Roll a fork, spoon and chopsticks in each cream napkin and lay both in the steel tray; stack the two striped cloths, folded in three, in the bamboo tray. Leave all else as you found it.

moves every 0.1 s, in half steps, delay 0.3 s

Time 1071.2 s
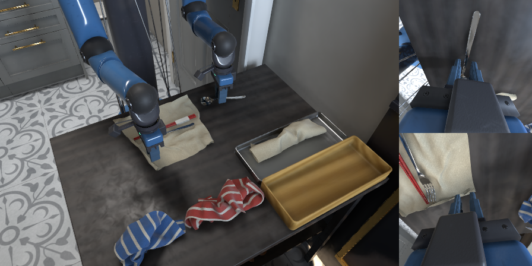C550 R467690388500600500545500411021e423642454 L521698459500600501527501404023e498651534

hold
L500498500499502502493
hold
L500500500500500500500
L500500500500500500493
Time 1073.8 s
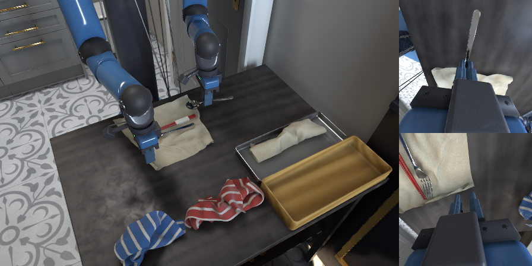C550 R463689386500600500545500411021e422642453 L507692446501600500533500406005e498650524

R474496485 L450496457499494502500
R476496486 L450498457500492500500
R478498486 L451498459500494500500
R485498490 L456500464499496502500
R491498495 L458504467499496502500
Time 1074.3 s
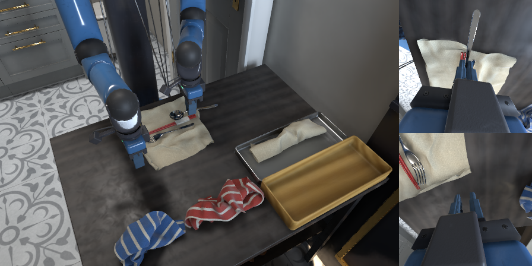C550 R456688381500600500545500411021e419642451 L493691435500600500540500408005e496648513

R496498498 L462506469498496499500
L464506470
L466506474499498502500
L472506477499496502500
L480508486
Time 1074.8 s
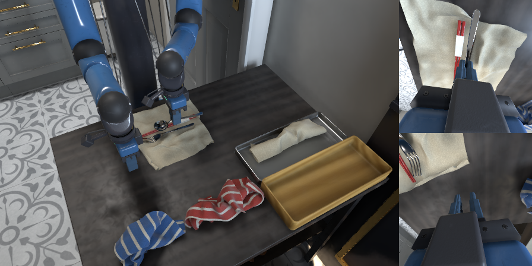C550 R452688379500600500545500411021e418642450 L481692424501600500544500410005e492645503

L488510492
L495510497
L498508499
L500506500
hold
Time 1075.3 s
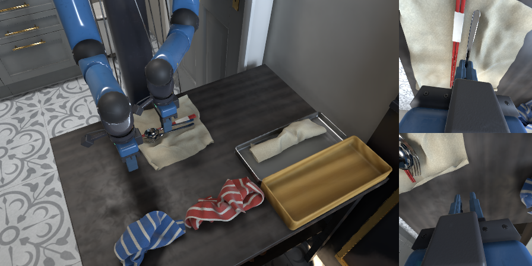C550 R452688379500600500545500411021e418642450 L475695419500600500546500411005e490643497

L502500501
hold
hold
hold
L499500502
